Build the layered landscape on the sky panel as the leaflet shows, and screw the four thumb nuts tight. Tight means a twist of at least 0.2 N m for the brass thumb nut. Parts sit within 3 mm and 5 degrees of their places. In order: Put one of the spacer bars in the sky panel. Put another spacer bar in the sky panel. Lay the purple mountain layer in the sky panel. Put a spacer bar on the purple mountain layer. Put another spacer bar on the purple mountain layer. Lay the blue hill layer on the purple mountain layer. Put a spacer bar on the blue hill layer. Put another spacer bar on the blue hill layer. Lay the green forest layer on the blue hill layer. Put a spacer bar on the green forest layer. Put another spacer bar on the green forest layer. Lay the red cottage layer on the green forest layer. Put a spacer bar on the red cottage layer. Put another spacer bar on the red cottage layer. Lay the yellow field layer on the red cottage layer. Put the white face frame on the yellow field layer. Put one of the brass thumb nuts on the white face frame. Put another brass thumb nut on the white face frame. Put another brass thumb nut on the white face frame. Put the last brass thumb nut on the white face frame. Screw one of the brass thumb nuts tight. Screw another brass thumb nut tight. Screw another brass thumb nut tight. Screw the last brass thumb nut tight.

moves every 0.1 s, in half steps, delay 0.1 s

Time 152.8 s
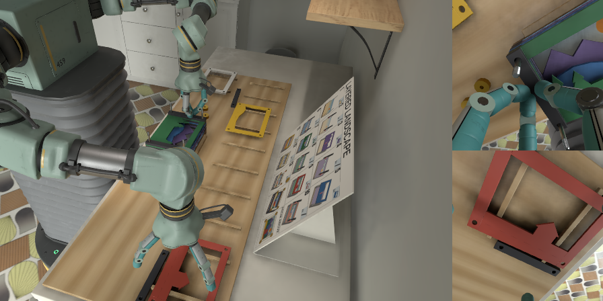C542 R478653343500600500471500404142t500412643i577544643m424544643e409582352 L475650467500600500471500404003t500517645i505498645m495498646e479581537

R541532536 Lt500497498i500499496m500499496
R548544539 Lt500506501i515491501m485491501
R542544534 Lt500508501i516490502m484490502
R528538525 L497496503t500510502i513492503
R514526514 L497484503t500508502
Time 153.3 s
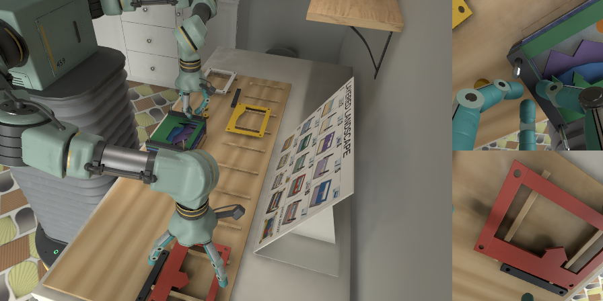C542 R486660348499600500471500404142t500412643i577544643m424544643e417587359 L475650467500600500471500404026t500522645i518490646m483490646e479581537

R507516508 L501470506500496500500t500504501
R505508504 L512454523500478500500t500499500
R507502501 L529452547500456500500
R511500499 L554466580500426500500t500498500
R517500498 L574488609500400500500
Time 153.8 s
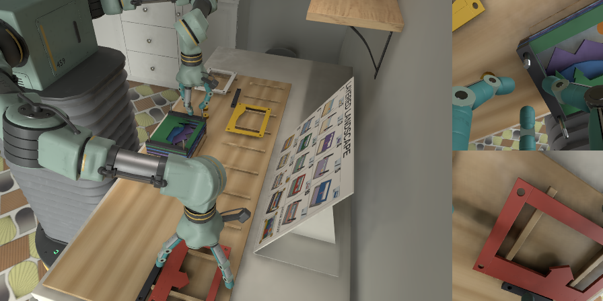C542 R488664349500600500471500404142t500412643i577544643m424544643e420589361 L477644470500600500483500401034t500526647i521488646m479487647e479578543

R520500498 L589512629500382500500
R520498498 L593530637500374500500
R514498499 L594542638500372500500
R506498499 L591548635501374498500
R496494502 L586550626501382498500
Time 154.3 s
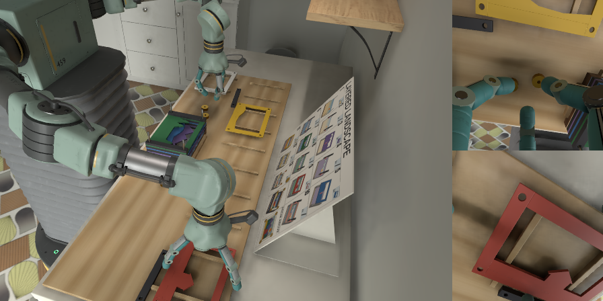C542 R492664348499600500471500404142t500412643i577544643m423544643e424591365 L494648494500600499557500418034t500525647i521488646m479487647e474584564

R488490498 L576550613501394498500
R481482482 L564546596501410498500
R476478463 L551540577500428500500
R475478454 L534532556500450500500
R478484457 L522522536501466498500
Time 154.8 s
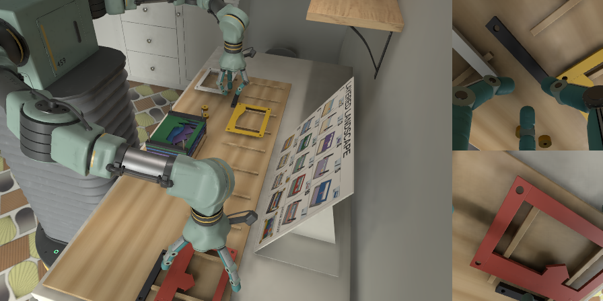C542 R490662345500600500471500404142t500412643i577544643m423544643e422589363 L508657514500600500595500468034t500525647i521488646m479487647e470591573

R484490472 L512514520
R490494484
hold
hold
hold
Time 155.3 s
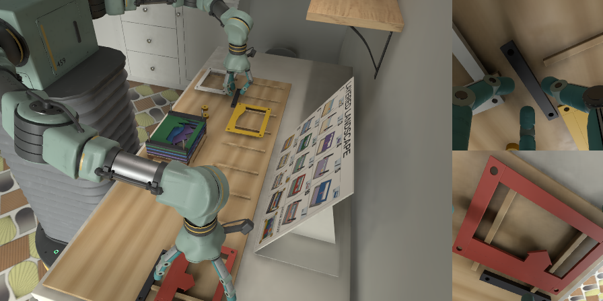C542 R488661340500600500471500404142t500412643i577544643m423544643e422589362 L511660517500600500598500479034t500525647i521488646m479487647e469592574

hold
hold
R494496501 L496496499
L495496496
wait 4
R493508502500502500500
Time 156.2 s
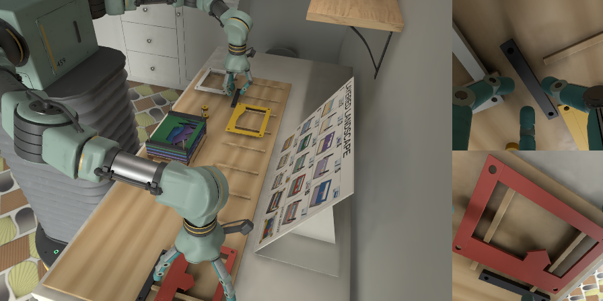C542 R488660340500600500471500404142t500412643i577544643m423544643e421589362 L510660517500600500598500479034t500525647i521488646m479487647e469592574

R493516502500506500500
R493524502
R494522501
hold
hold
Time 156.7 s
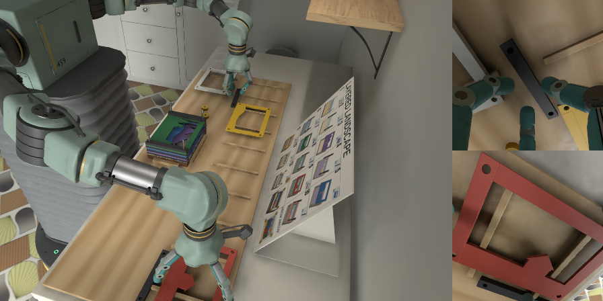C542 R487664340499600500468500405142t500412643i577544643m423544643e422591363 L510660517500600500598500479034t500525647i521488646m479487647e469592574

hold
hold
R495498503t500503502i497499502m504498502
R495500503t500511504i490495504m511494504
hold
Rt500508502i492495502m508496502
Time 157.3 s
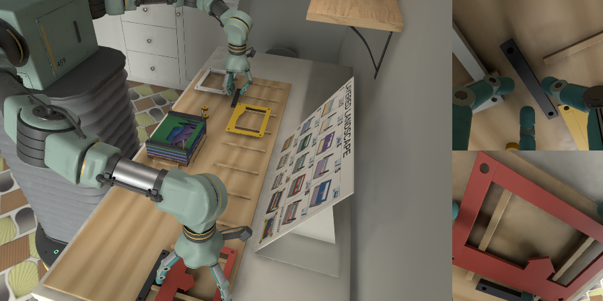C542 R487665340500600500468500405142t500420646i570541646m431540646e421592362 L510660517500600500598500479034t500525647i521488646m479487647e469592574

Rt500498499i497498501m503499501
Rt500496499i491495503m509495503
Rt500502501i485493505m515492504
Rt500506503i481490506m518490505
Ri482492505
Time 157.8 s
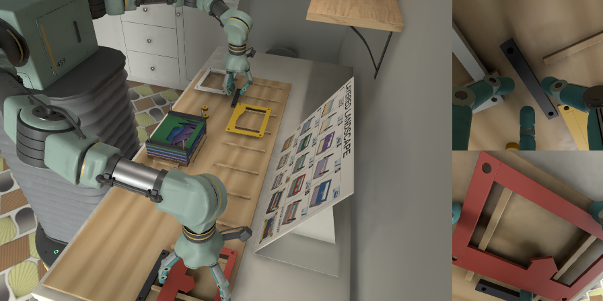C542 R487665340500600500468500405140t500420646i568536647m432536647e421592362 L510660517500600500598500479034t500525647i521488646m479487647e469592574

hold
Ri482494504m518494504
R496496502
R496482505
R494466513i482495504
R489442542
R480426576
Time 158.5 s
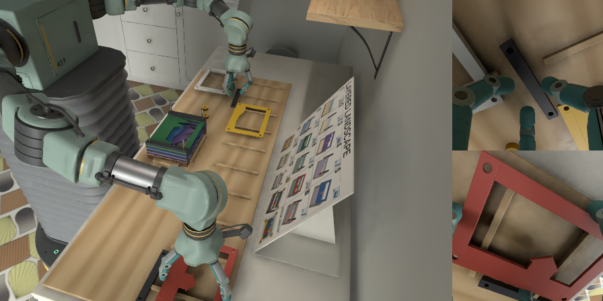C542 R487662341500600500468500405140t500420647i568536647m432536647e420589361 L510660516500600500598500479034t500525647i521488646m479487647e469592574

R473418617t500505501m519495504
R465420644
R462428665500498500500
R461436672
R460442676i481495504
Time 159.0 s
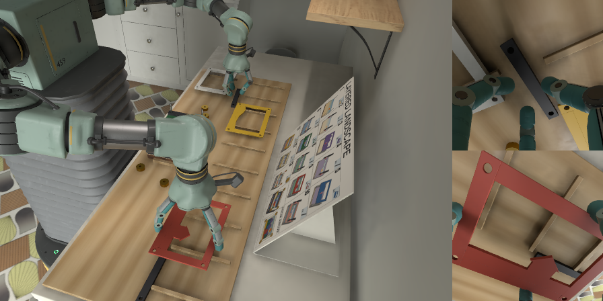C542 R482647367500600499469499405140t500420646i568536647m433536647e413577356 L510660517500600500598500479034t500525647i521488646m479487647e469592574

R459448678
R459452681m519495504
R459456681502498501500
R459462681i481496504
R461466682
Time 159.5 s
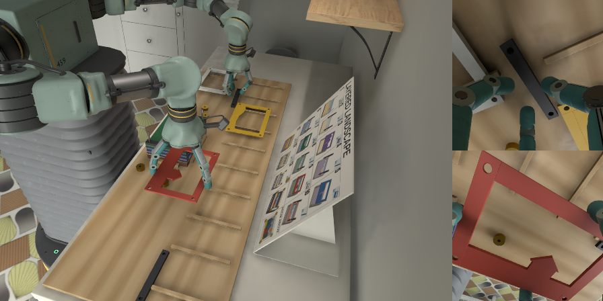C542 R475639401500600499470499405140t500420646i568536647m432536647e418570361 L510660517500600500598500479034t500525647i521488646m479487647e469592574

R458474682
R459480681500498500500
R460488673m520496504
R464498662
R469514637
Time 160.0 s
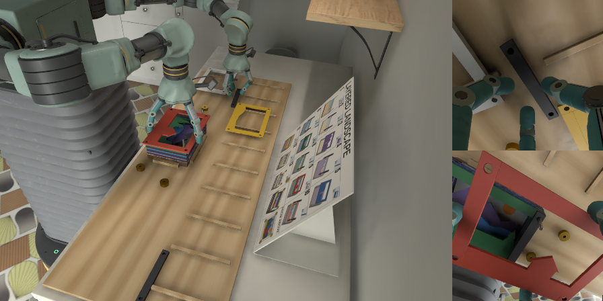C542 R468635435500600499471499404140t500420646i568537647m432536647e431568377 L510660517500600500598500479034t500525647i521488646m479487647e469592574

R474526608
R482532570
R489530540503498500500
R493522518i481496504
Rt500504501
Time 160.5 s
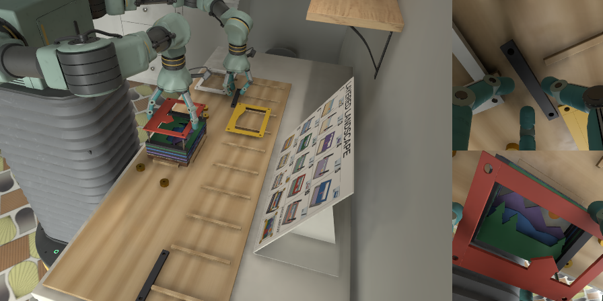C542 R465641450500600500471500404140t500420646i568537647m432537647e437572386 L510660517500600500598500479034t500525647i521488646m479487647e469592574

hold
hold
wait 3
R498498496t500503501
hold
R498498496
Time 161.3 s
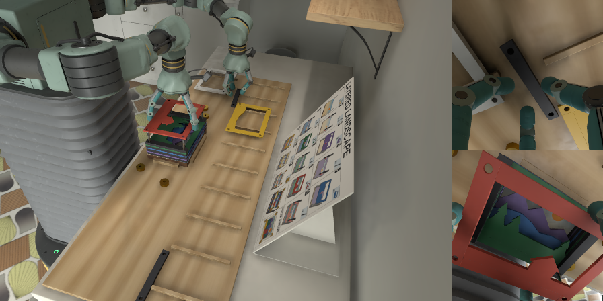C542 R465642450500600500472500404140t500420646i568537647m432537647e437573386 L510660517500600500598500479034t500525647i521488646m479487647e469592574

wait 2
R497498497500502500500i481497504 L497500500
R498498496 L497504500
R498500496500504500500 L498508499
R498502496m521496504 L498512499
R497506497 L497512497
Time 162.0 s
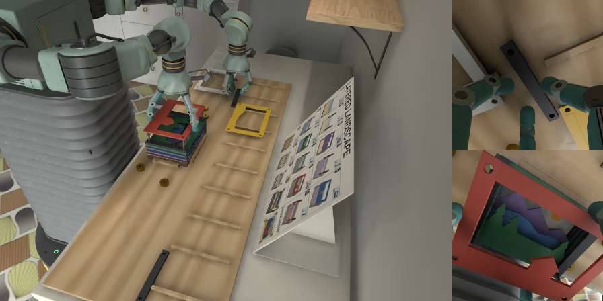C542 R466642450500600500470500404140t500420646i568537647m432537647e437573386 L510661517500600500598500479034t500525647i521488646m479487647e469593574

R498508499 L497512497
R498510499 L498512499
R498512499 L498508499
R497512497
R497512497
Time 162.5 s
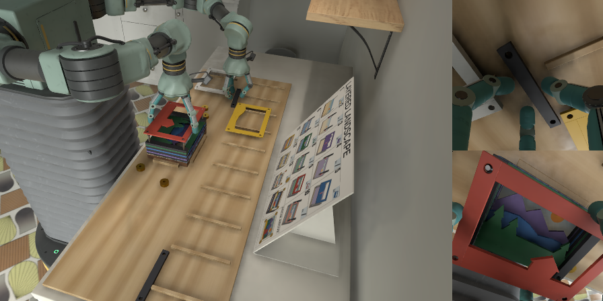C542 R466644450500600500470500405140t500420646i568537647m433537647e438575386 L511664517500600500598500479034t500525647i521488646m479487647e469594573

R497512497
R497512497t500502501
R496512499
R496508499
R497498497
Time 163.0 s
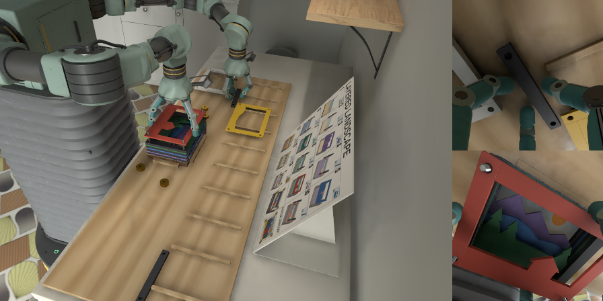C542 R466646450500600500470500405140t500420646i568537647m433537647e438576386 L511664517500600500598500479034t500525647i521488646m479487647e469595573

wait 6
R497496500
hold
R496496499
Rm521496504
hold
R497498497
hold
R500500497
R500500500
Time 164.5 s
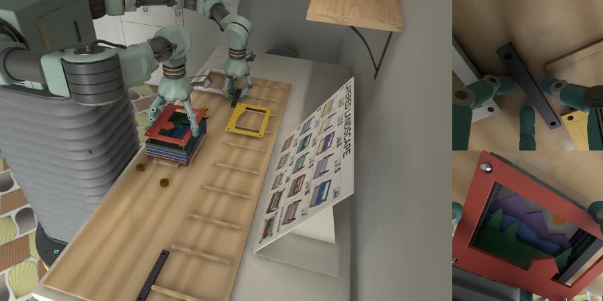C542 R466646450500600500470500405140t500420647i568537647m433537647e438576386 L511664517500600500598500479034t500525647i521488646m479487647e469595573

hold
R497500500
R496500502t500502500i480497504m522496504
R494500501
R494500501
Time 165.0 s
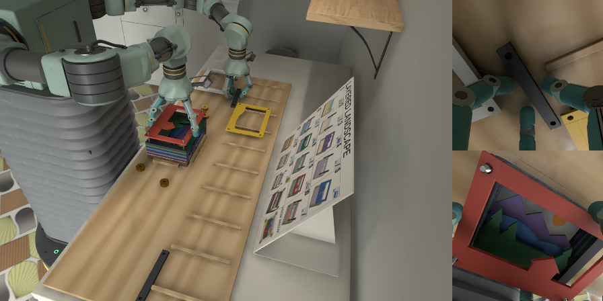C542 R466647450500600500470500405140t500420646i568537647m433537647e438576386 L511664517500600500598500479034t500525647i521488646m479487647e469595573

R496502499
R497502497
hold
hold
hold
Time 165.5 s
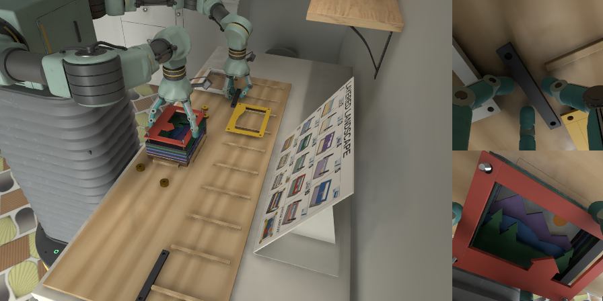C542 R466647450500600500470500405140t500420646i568537647m433537647e438576386 L511664517500600500598500479034t500525647i521488646m479487647e469595573

R498508499
R498518499t500501501
R498524499
R498522499
hold
R496506499
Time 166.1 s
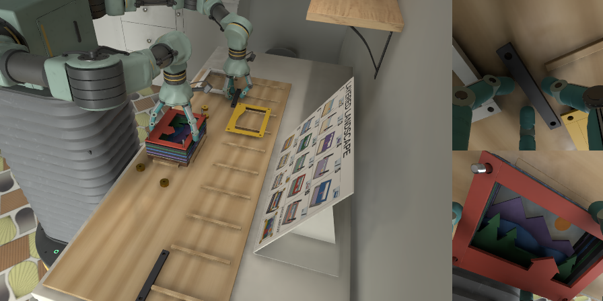C542 R466651450500600500470500405140t500420647i568537647m433537647e438579386 L511664517500600500598500479034t500525647i521488646m479487647e469595573

hold
hold
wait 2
R498498499t500501500i490498502m511498502 Lt500495500i496502500m504503500
R498500499t500501500i500500501m500500501 L498498499
Rt500498500i501501500m499501500 Lt500494500i496502500m504503500
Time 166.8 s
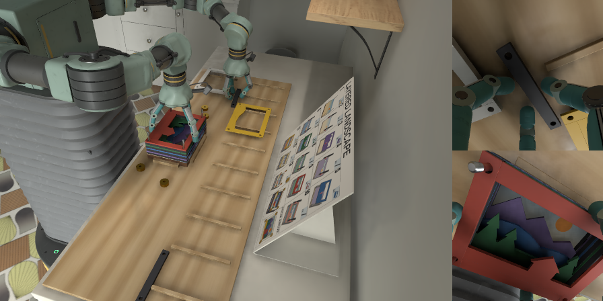C542 R466652450500600500470500405141t500420646i569537647m432537647e438579386 L511664517500600500598500479029t500523647i520488647m480489647e469595573

Rt500497500i502501500m498501500 Lt500495500i496503500m504503500
Rt500495499i502502499m498502500 Lt500495500i496503500m504502500
R497494497t500494497i505504497m494504497 L496498499t500500499i496503500m505503500
R496472499t500496498m495504498 Lt500500499i495503500m505503500
R497448500i503503499m497503498 Li495503500m505503500
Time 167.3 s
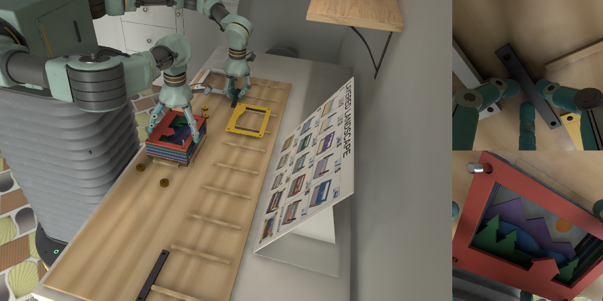C542 R466652450500600500470500405142t500413644i574541645m427541645e438579386 L511664517500600500598500479019t500519647i514491647m486491647e469595573

R497426500m499502499 Li495504500m505504500
R498420499t500501500i500501500 Lt500499500i495504499m506504499
R498436499 Li494505499m506505499
Li494505499m506505499
Li495505499
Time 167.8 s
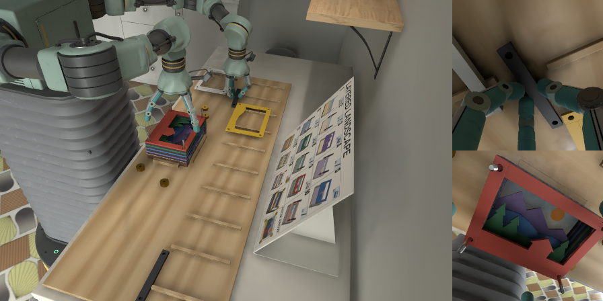C542 R466640450500600500470500405142t500413644i576543644m425543644e437571386 L510664517500600500598500479011t500521647i508494648m492494648e469595573

Lt500492497i493506495m508506495
Lm508506494
Lt500490497i492506495m509507494
R497496497t500505502i494497502m504498502 Lt500492497m508506495
R496488492500502500500t500513503i488494503m511494503 Lt500495498i492505495
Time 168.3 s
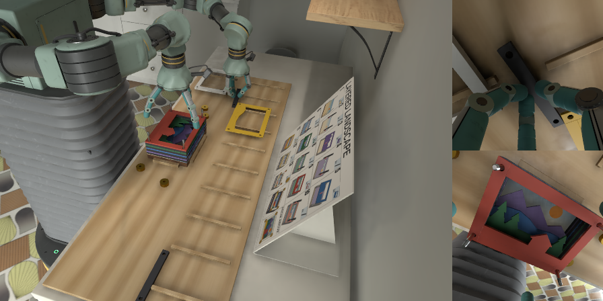C542 R466639450500600500470500405142t500414644i575543644m425543644e437571386 L510664517501600500598499479004t500516646i507496647m495496647e469594573

R498478480500508500500t500512502m510494502 L498500499t500494498i490506494m510506494
R496474451500520500500i490495501m510495501 L497488497t500493497i489507493m511507493
R494478415500534500500i490494500m510494500 L495470493500506500500i488507493
R492488380500548500500t500507500i491494500m510494500 L479442475500524500500t500491496i487508492m513508492
R490500356500558500500t500507500i491495500m510494500 L461416450500546500500i486508491m514508491
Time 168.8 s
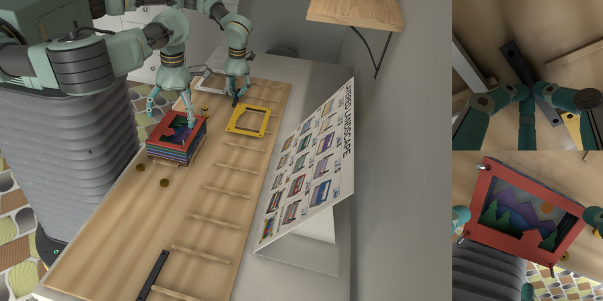C542 R466636442500600500460500409122t500427647i558534647m441534647e432569378 L510662517500600500597500477004t500516646i506496647m495496647e470593573

R489510342500562500500t500508500i490495500m510494500 L436404420500574500500t500489495i486508490m515509490
R487520338500564500500t500508500i490495500m510494500 L418406398502594501500t500488494i485509489m516509489
R488526336500566500500t500508500i491494500m510494500 L407416383502610501500t500487494i484509489m517510488
R490530338498566499500t500508500i490494500m510494500 L400426375502620501500t500486493i483510488m518510487
R490532338498566499500t500508500i490494500m510494500 L398436371500624500500i482510487m519511486
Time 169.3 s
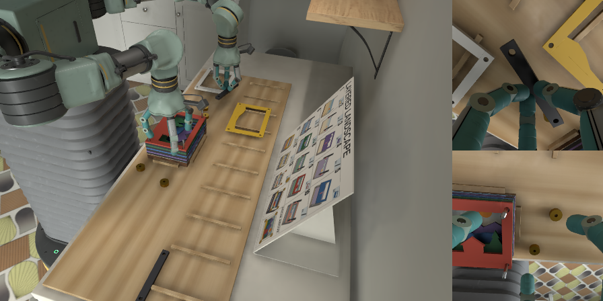C542 R464638413500600500426500433091t500441647i544525647m457525647e415573359 L498646500500600500573500431003t500516646i506497646m495497647e473582564

R490534340498566499500t500509500i490494500m510494500 L397444370500626500500t500485492i481511486
R490536340500564500500t500509500i489494500m511494500 L400456375500620500500t500484491i480511485m520512484
R490538340500564500500t500510500i489494500m511494500 L405466385502612501500t500483491i479512484m521512483
R490540340499564502500t500512500i489494500m511494500 L420482402502596501500t500482490i478512483m522513482
R491542343497564500500t500512500i495497500m505497500 L435496422499578502500i477513482m523514482
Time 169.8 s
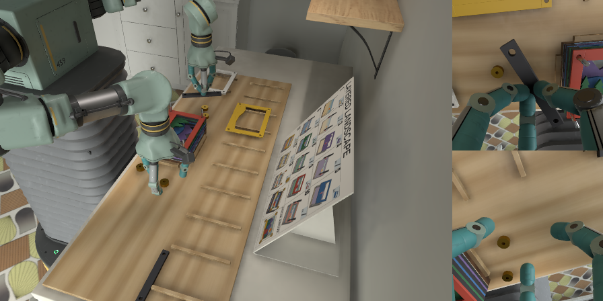C542 R463646382500600501405500470056t500456647i528516647m472516647e400579347 L479637476501600501501501400003t500516646i506497646m495497646e478573544

R491542346497564500500t500513500i495497500m504498500 L455508448499554502500t500481489i476514481m524514480
R490542350498562499500t500513500 L473514470499532502500t500480489i476514480
R491540362498558499500t500503499i493496498m507496498 L486512489t500479488i475515479m525515478
R491536374498552499500t500510496i484491493m516491493 Li474515478m526516477
R492532396498544499500t500503500i501500500m499500500 L497502500t500478487i473516477m527516476
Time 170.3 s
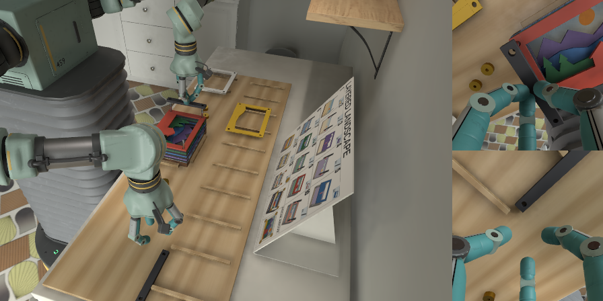C542 R461654353500600501401500511033t500472646i519511646m481511646e392585343 L472638467500600501471501404003t500516646i506497646m495497646e478573537

R493528417498534499500m495503502 Lt500477486i472516476m528516475
R495520442498524499500 Lt500476486i472516475m529517474
R497514462498516499500 Lt500476485i471517474m529517473
R498508480i501501500 Lt500475485i470517473m530518472
hold
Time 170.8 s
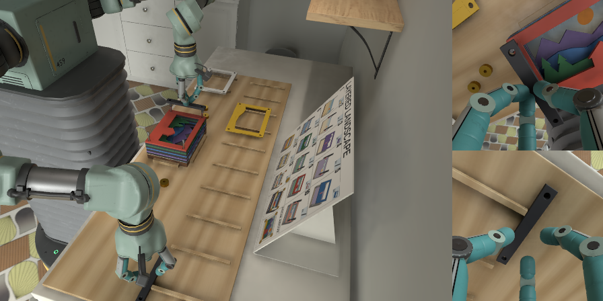C542 R461659338500600500405500530033t500475647i521512647m479512646e391588342 L472639467500600501471501404003t500516646i505497646m495497646e478573536

R498500499499502502500
hold
hold
hold
hold
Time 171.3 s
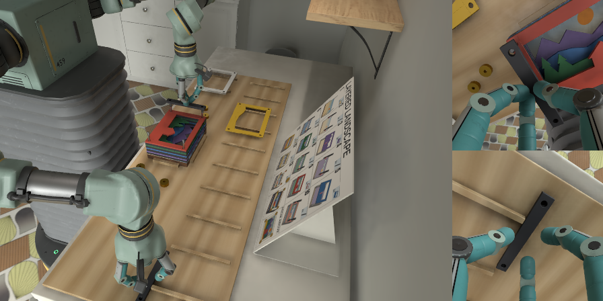C542 R461660337500600500405500531033t500475647i522512646m479512646e391588343 L472639467500600501471501404003t500516646i505497646m495497646e478573536

hold
R499494504 L499498504
R499494507
L501498506
L499498504
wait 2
R497498503
R497502503 L497500503
R497508503 L497502503
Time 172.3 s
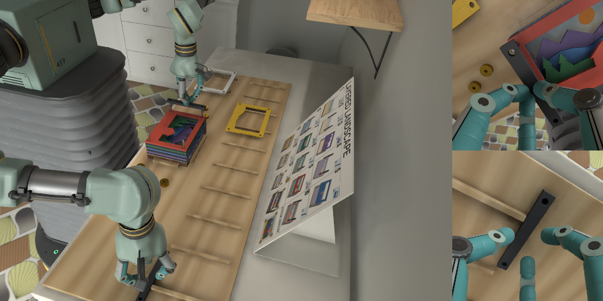C542 R461660338500600500405500531033t500475647i522512646m479512646e391588343 L472639467500600501471501404003t500516646i505497646m495497646e478573537

R497510503 L499506504
R497512503 L499510504
R497512503 L500512503
R497514503 L499512502
R499510502 L499512502
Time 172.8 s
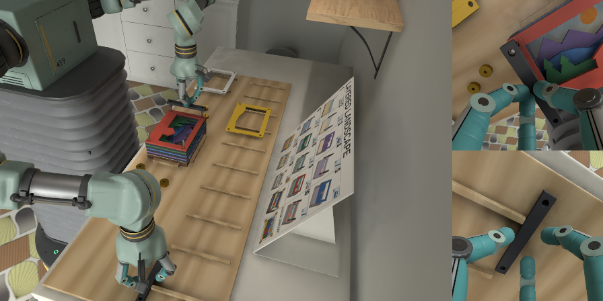C542 R461662338500600500405500531033t500475647i522512646m479512646e391589343 L472641467500600501471501404003t500516646i505497646m495497646e479575537

L497514503
L497514503
L497514503
L497512503
hold
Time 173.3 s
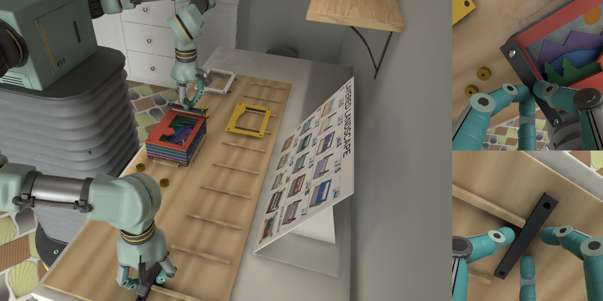C542 R461664338500600500405500531033t500475647i522512646m479512646e391590343 L472644467500600501471501404003t500516646i505497646m495497646e479577537

hold
hold
hold
R497498503t500505500i496498500m504498500 L499508502
L499516502501502498500
Rt500505500i496498500m504497500 L499516502
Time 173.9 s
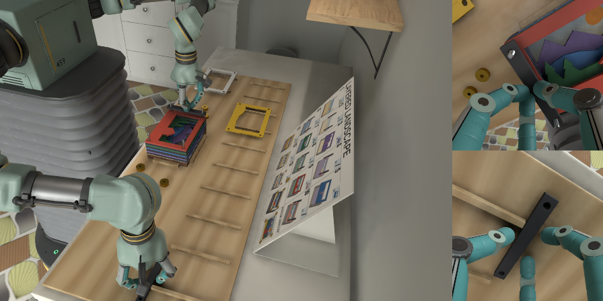C542 R461664338500600500405500531029t500478647i520512646m481511647e391590343 L472645467500600501471501404003t500516646i505497646m495497646e479578536

Rt500505500i496498500m504497500 L499510502
Rt500505500i496498500m504497500 L499504502500500500500
Rt500500499i496497500m505497500
Ri496497500m505497500
Ri496497500m505497500
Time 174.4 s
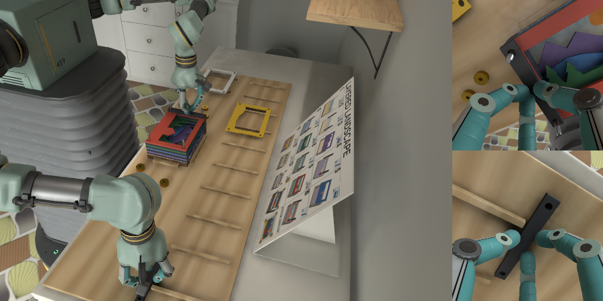C542 R461664338500600500405500531019t500481647i514509647m486509647e391590343 L472647467501600501471501404003t500516646i505497646m495497646e479578536

Ri496497500m505496499
Rt500499500i495497499m506496499
Ri495497499m505496499 Lt500482490i477514481m524514480
Ri495497500m505496500 Lt500514504i510494503m490495503
Ri496497500m504496499 L497500503t500556503i556468504m444468504
